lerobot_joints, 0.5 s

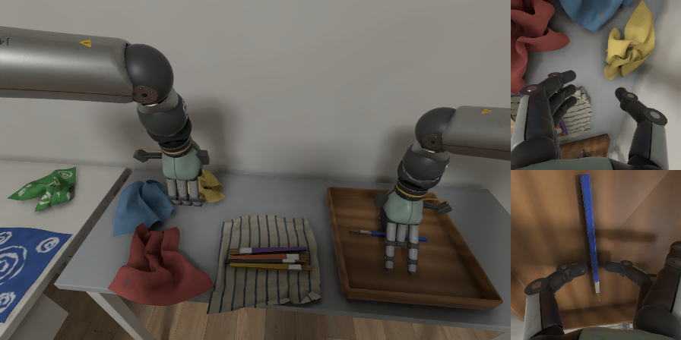R joints 114 42 -128 98 -68 17 -35, 535 -289 15, -5 0 -100, -100 4 5, 22, tips 0 -21 129, 23 102 129, 0 18 131, -23 100 131. L joints 127 36 -121 114 -68 9 -17, 552 190 133, 26 1 -97, 97 -2 26, 60, tips 0 40 145, 23 -38 147, 0 -38 147, -23 -38 147. Torso joints 616. Base. Camera 139 7 551, 75 7 -65, 9 -100 0
{"right_j1.pos": 113.9, "right_j2.pos": 41.9, "right_j3.pos": -127.5, "right_j4.pos": 98.3, "right_j5.pos": -68.4, "right_j6.pos": 16.9, "right_j7.pos": -34.5, "right_grip.pos": 17, "right_thumb_x.pos": 0.0, "right_thumb_y.pos": -20.9, "right_thumb_z.pos": 128.9, "right_index_x.pos": 23.0, "right_index_y.pos": 102.3, "right_index_z.pos": 129.4, "right_middle_x.pos": 0.0, "right_middle_y.pos": 18.5, "right_middle_z.pos": 130.5, "right_ring_x.pos": -23.0, "right_ring_y.pos": 100.0, "right_ring_z.pos": 131.5, "left_j1.pos": 127.4, "left_j2.pos": 36.4, "left_j3.pos": -120.9, "left_j4.pos": 113.5, "left_j5.pos": -67.6, "left_j6.pos": 9.3, "left_j7.pos": -16.9, "left_grip.pos": 47, "left_thumb_x.pos": 0.0, "left_thumb_y.pos": 39.5, "left_thumb_z.pos": 144.9, "left_index_x.pos": 23.0, "left_index_y.pos": -37.7, "left_index_z.pos": 146.7, "left_middle_x.pos": 0.0, "left_middle_y.pos": -37.9, "left_middle_z.pos": 146.6, "left_ring_x.pos": -23.0, "left_ring_y.pos": -37.8, "left_ring_z.pos": 147.1, "t1.pos": 615.7, "forward.pos": 0.0, "left.pos": 0.0, "turn_left.pos": 0.0}

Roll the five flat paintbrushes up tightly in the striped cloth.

{"right_j1.pos": 114.2, "right_j2.pos": 42.9, "right_j3.pos": -127.4, "right_j4.pos": 100.1, "right_j5.pos": -68.6, "right_j6.pos": 16.2, "right_j7.pos": -33.8, "right_grip.pos": 20, "right_thumb_x.pos": 0.0, "right_thumb_y.pos": -21.9, "right_thumb_z.pos": 128.9, "right_index_x.pos": 23.0, "right_index_y.pos": 102.8, "right_index_z.pos": 129.5, "right_middle_x.pos": 0.0, "right_middle_y.pos": 20.5, "right_middle_z.pos": 130.5, "right_ring_x.pos": -23.0, "right_ring_y.pos": 103.3, "right_ring_z.pos": 128.3, "left_j1.pos": 127.4, "left_j2.pos": 36.4, "left_j3.pos": -120.9, "left_j4.pos": 113.5, "left_j5.pos": -67.6, "left_j6.pos": 9.3, "left_j7.pos": -16.9, "left_grip.pos": 48, "left_thumb_x.pos": 0.0, "left_thumb_y.pos": 39.9, "left_thumb_z.pos": 145.0, "left_index_x.pos": 23.0, "left_index_y.pos": -37.4, "left_index_z.pos": 146.7, "left_middle_x.pos": 0.0, "left_middle_y.pos": -38.3, "left_middle_z.pos": 146.6, "left_ring_x.pos": -23.0, "left_ring_y.pos": -38.2, "left_ring_z.pos": 147.1, "t1.pos": 615.7, "forward.pos": 0.0, "left.pos": 0.0, "turn_left.pos": 0.0}
